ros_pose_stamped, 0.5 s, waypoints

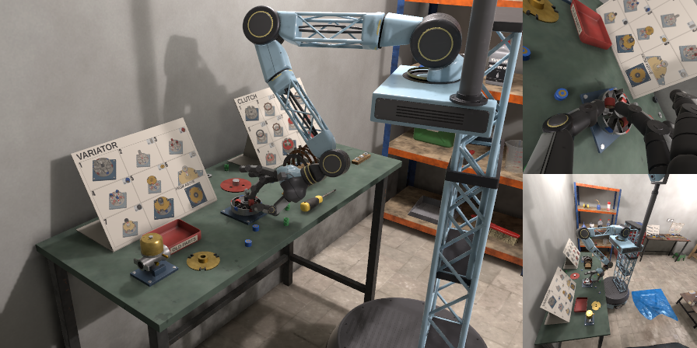R 505 241 65, 82 24 -52, 55 -56 62, 16, tips 0 -21 176, 30 106 171, 0 18 178, -30 106 171. Camera -128 1570 832, 38 -82 -42, -91 -42 0
pose: {position: {x: 0.5053, y: 0.2410, z: 0.0647}, orientation: {x: 0.747, y: 0.451, z: 0.472, w: 0.128}}
gripper: {position: 0.0158}
thumb: {thumb_x: 0.0000, thumb_y: -0.0208, thumb_z: 0.1760}
index: {index_x: 0.0303, index_y: 0.1057, index_z: 0.1706}
middle: {middle_x: 0.0000, middle_y: 0.0183, middle_z: 0.1780}
ring: {ring_x: -0.0303, ring_y: 0.1059, ring_z: 0.1705}

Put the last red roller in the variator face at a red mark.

pose: {position: {x: 0.5060, y: 0.2413, z: 0.0560}, orientation: {x: 0.737, y: 0.456, z: 0.474, w: 0.154}}
gripper: {position: 0.0006}
thumb: {thumb_x: 0.0000, thumb_y: -0.0169, thumb_z: 0.1747}
index: {index_x: 0.0303, index_y: 0.1093, index_z: 0.1683}
middle: {middle_x: 0.0000, middle_y: 0.0138, middle_z: 0.1767}
ring: {ring_x: -0.0303, ring_y: 0.1092, ring_z: 0.1682}
